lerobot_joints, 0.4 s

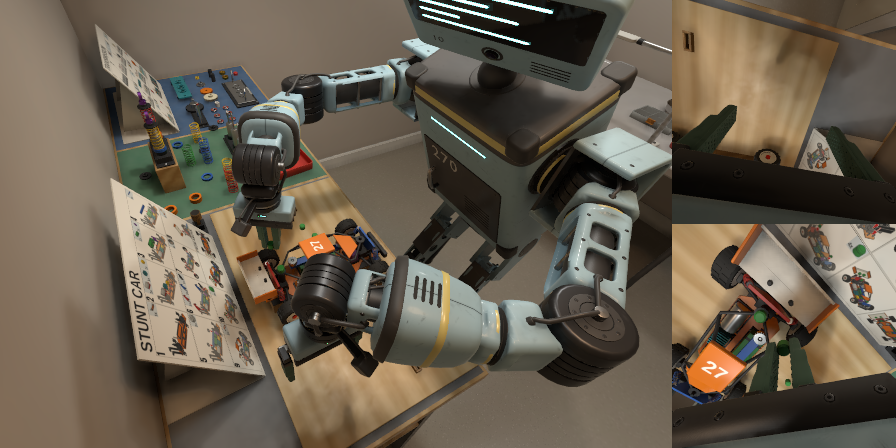R joints 114 10 -82 67 -93 97 0, 583 -43 161, -1 0 -100, 83 -56 -1, 15. L joints 117 34 -89 77 92 -93 -47, 595 229 157, 0 0 -100, 100 0 0, 110. Torso joints 424. Base. Camera 709 437 742, -35 -59 -73, -88 48 4
{"right_j1.pos": 113.8, "right_j2.pos": 10.1, "right_j3.pos": -82.1, "right_j4.pos": 66.8, "right_j5.pos": -93.3, "right_j6.pos": 97.0, "right_j7.pos": 0.5, "right_grip.pos": 13, "left_j1.pos": 117.3, "left_j2.pos": 34.4, "left_j3.pos": -89.2, "left_j4.pos": 77.1, "left_j5.pos": 91.6, "left_j6.pos": -92.6, "left_j7.pos": -47.1, "left_grip.pos": 100, "t1.pos": 423.5, "forward.pos": 0.0, "left.pos": 0.0, "turn_left.pos": 0.0}

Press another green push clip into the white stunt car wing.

{"right_j1.pos": 114.4, "right_j2.pos": 0.7, "right_j3.pos": -83.1, "right_j4.pos": 48.7, "right_j5.pos": -94.8, "right_j6.pos": 94.8, "right_j7.pos": -12.2, "right_grip.pos": 0, "left_j1.pos": 117.3, "left_j2.pos": 34.3, "left_j3.pos": -89.2, "left_j4.pos": 77.1, "left_j5.pos": 91.6, "left_j6.pos": -92.7, "left_j7.pos": -47.0, "left_grip.pos": 100, "t1.pos": 423.5, "forward.pos": 0.1, "left.pos": 0.0, "turn_left.pos": 0.0}
